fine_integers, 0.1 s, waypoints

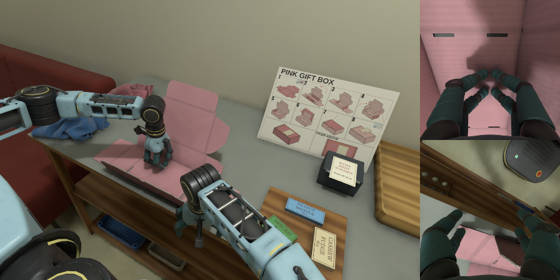R 370 -222 25, 14 8 -99, -49 87 0, 91, tips 19 -54 131, 19 54 131, -19 54 131, -19 -54 131. L 515 26 18, 0 0 -100, 100 -1 0, 4, tips 19 10 131, 19 -10 131, -19 -10 131, -19 9 131. Base. Camera 63 -389 614, 70 34 -63, 48 -88 5
37036,-22250,2472,-7633,28884,564,9109,1859,-5379,13135,1857,5350,13106,-1857,5364,13113,-1857,-5401,13112,51480,2649,1778,22267,22123,53,354,1883,966,13107,1857,-1008,13099,-1857,-1011,13095,-1857,924,13097,0,0,0

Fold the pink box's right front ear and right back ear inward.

37030,-22252,2439,-7632,28891,566,9116,1859,-5399,13131,1857,5388,13099,-1857,5399,13107,-1857,-5349,13101,51447,2722,1066,22235,22190,-87,1448,1950,1369,13275,1857,-1697,13310,-1857,-1443,13208,-1857,1123,13099,17,7,4
